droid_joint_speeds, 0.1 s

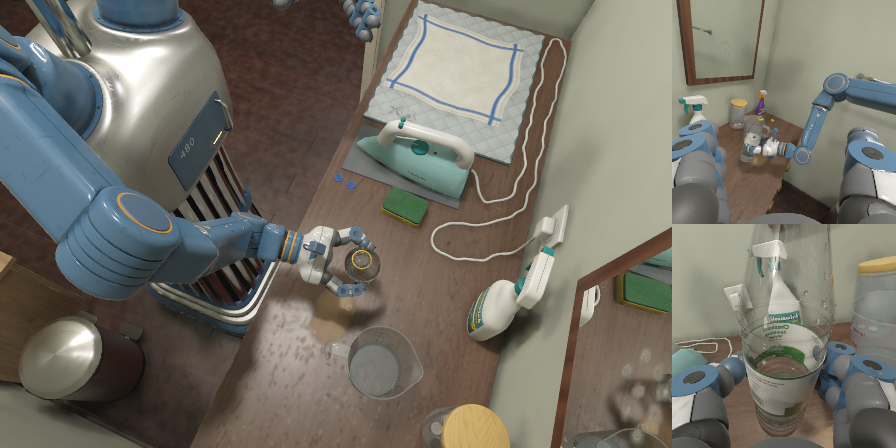R joints 25 83 10 104 154 78 -107, 571 -117 141, 97 17 -17, 12 -96 -26, 53, tips 0 -39 115, 16 36 118, -15 36 117. L joints 25 25 -8 130 74 76 -54, 397 145 439, 37 -93 -7, -88 -37 31, 115, tips 0 72 116, 15 -71 117, -15 -71 117. Torso joints 416. Camera 616 -382 880, -14 40 -90, 93 38 2

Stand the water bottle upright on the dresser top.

[-0.08, 0.07, -0.30, 0.17, -0.11, 0.25, -0.43, 0.67, 0.000, 0.000, 0.000, 0.000, 0.000, 0.000, 0.000, 0.000, 0.000, 0.00, 0.00, 0.00, 0.00, 0.00, 0.00, 0.00, 0.00, 0.000, 0.000, 0.000, 0.000, 0.000, 0.000, 0.000, 0.000, 0.000, 0.000]
